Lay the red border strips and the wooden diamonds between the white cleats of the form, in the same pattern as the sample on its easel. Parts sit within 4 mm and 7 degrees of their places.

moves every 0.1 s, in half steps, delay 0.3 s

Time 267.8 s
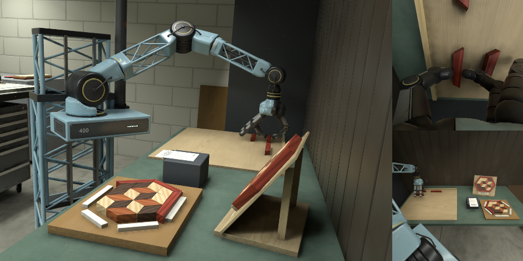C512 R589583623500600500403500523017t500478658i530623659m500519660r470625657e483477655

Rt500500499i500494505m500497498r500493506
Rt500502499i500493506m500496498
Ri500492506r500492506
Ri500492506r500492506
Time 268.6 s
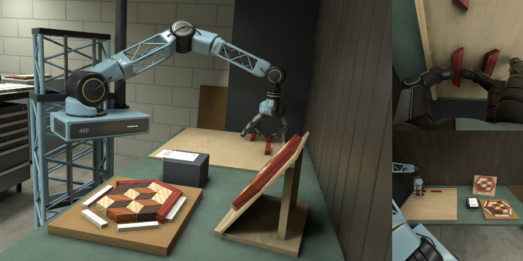C512 R589583623500600500403500523012t500481658i530615665m500516660r470615664e483477655

R494462493i500499501
R482442467500496500500
R469438435500492500500e480452482
R454444406500486500500
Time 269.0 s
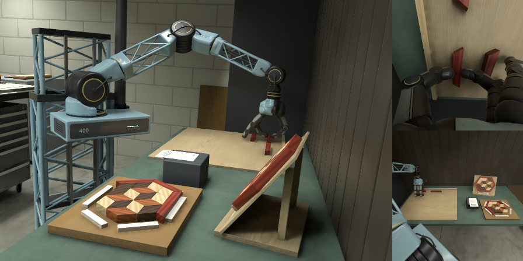C512 R589582623500600500403500523012t500481658i530609669m500516660r470609669e483476655

R444458392499480502500
R440470384499472502500
R439478381499468502500
R439482379500464500500e486450445
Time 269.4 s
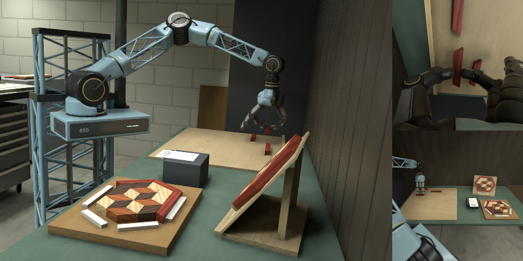C512 R582570611500600500401500517012t500481658i530608669m500516660r470609669e478466651

R439484379499462502500
R439488379499462502500
R439490379499462502500
R439492379500464500500
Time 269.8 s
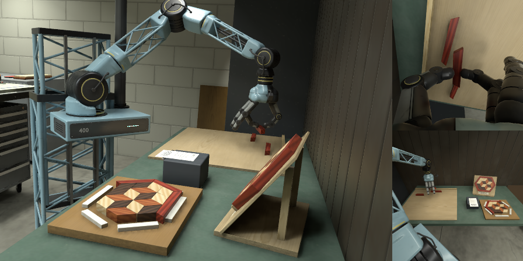C512 R569565587500600500400500494012t500481658i530608669m500516660r470609669e474454640

R440494382500464500500e491468434
R439494381497462501500e493472435
R439494381497462501500e495474431
R439496379500462500500e494478427
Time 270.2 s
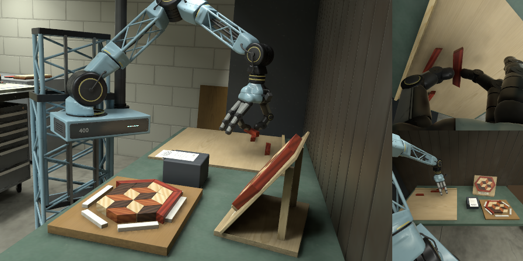C512 R556563562500600501406500467012t500481658i530608669m500516660r470609669e472444625

R439498379500464500500
R439498379497464501500
R439496381497462501500
R439498381500462500500
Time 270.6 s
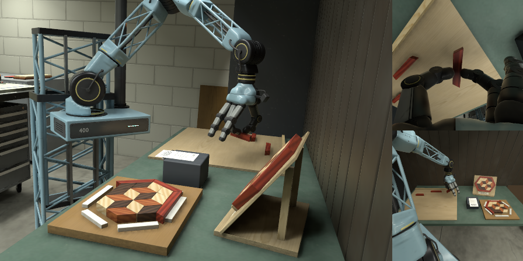C512 R541562533500600500421500439012t500481658i530608669m500516660r470609669e470438605

R439500379500464500500
R439500379500464500500e498500424
R440500382500462500500e500504425
R439500379498462499500e497506421
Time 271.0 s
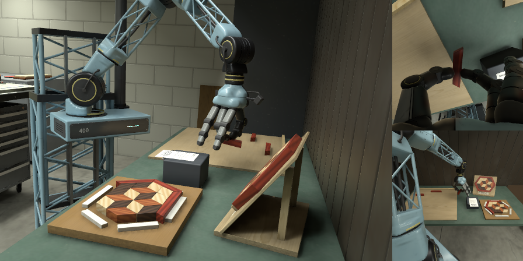C512 R528562508500600500441500419012t500481658i530608669m500516660r470609669e468435588

R439500379498462499500
R439502381500464500500
R440502382500464500500
R439504379498462499500
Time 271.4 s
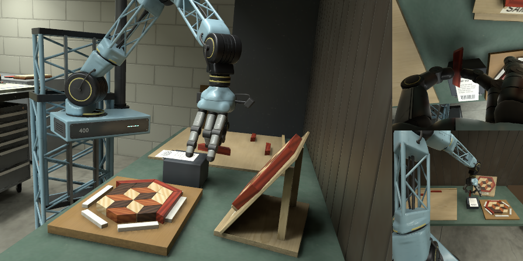C512 R516562486500600500462500407012t500481658i530608669m500516660r470609669e468436576

R439504381498462499500
R439506381498464499500e491526414
R439508379498464499500e490532413
R440510382498468499500t500503498m500497499r500499500e486536412
